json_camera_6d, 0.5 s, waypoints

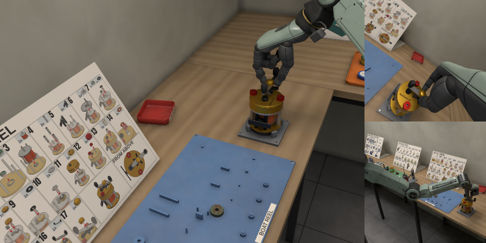R 234 -113 941, 6 80 60, -86 -26 43, 6, tips 17 38 149, 21 73 150, 9 53 86, -13 49 78. Base. Camera 635, -8 -80 -60
{"arm": {"position": [0.234, -0.113, 0.941], "rotation": [-0.500, 0.545, -0.673, -0.864, -0.263, 0.429], "gripper": 0.006, "thumb": [0.017, 0.038, 0.149], "index": [0.021, 0.073, 0.150], "middle": [0.009, 0.053, 0.086], "ring": [-0.013, 0.049, 0.078]}, "base": [0.000, 0.000, 0.000]}

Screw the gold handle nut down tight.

{"arm": {"position": [0.233, -0.112, 0.939], "rotation": [-0.506, 0.547, -0.667, -0.861, -0.267, 0.434], "gripper": 0.014, "thumb": [0.021, 0.032, 0.149], "index": [0.021, 0.079, 0.150], "middle": [0.008, 0.053, 0.088], "ring": [-0.013, 0.048, 0.080]}, "base": [0.000, 0.000, 0.000]}
